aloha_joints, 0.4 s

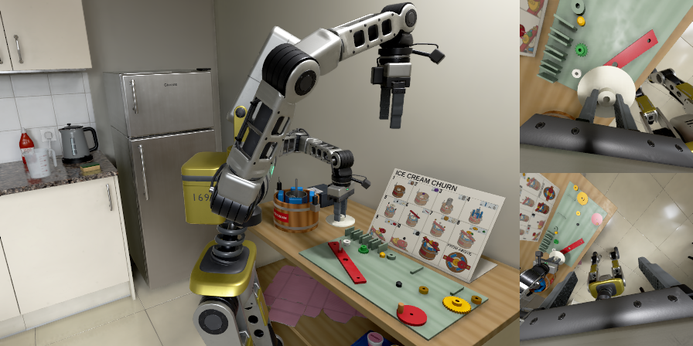R joints 158 11 -130 65 -25 106 -141, 391 -100 575, 0 0 -100, 0 -100 0, 110. L joints 74 70 -81 130 -98 88 27, 328 255 171, 0 0 -100, -55 -84 0, 29. Torso joints 465. Base. Camera 205 -955 712, -13 95 -30, 99 12 -2
[1.292, 1.225, -1.417, 2.277, -1.713, 1.543, 0.465, 0.26, 2.751, 0.191, -2.273, 1.139, -0.433, 1.852, -2.464, 1.00, 0.465, 0.000, 0.000, 0.000]

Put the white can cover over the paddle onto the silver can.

[1.321, 1.613, -1.334, 2.367, -1.571, 1.553, 0.173, 0.00, 2.752, 0.191, -2.273, 1.140, -0.434, 1.852, -2.464, 1.00, 0.465, 0.000, 0.000, 0.000]
